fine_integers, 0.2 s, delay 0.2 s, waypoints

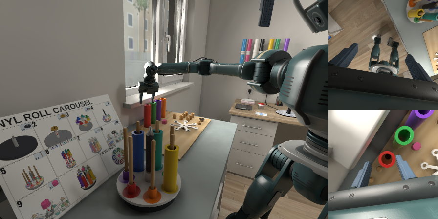R 474 -635 176, 2 -38 -93, -100 -3 -1, 58. L 401 114 503, 0 0 -100, 0 -100 0, 110. Base. Camera 699 343 426, -31 -91 -29, -95 32 4
47384,-63458,17600,20443,-19822,4083,5751,40066,11446,50271,31411,20,7,11000,0,0,0

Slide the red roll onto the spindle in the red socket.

46729,-64565,17434,19978,-20036,4082,5751,40081,11486,50274,31413,19,7,11000,10,-6,1
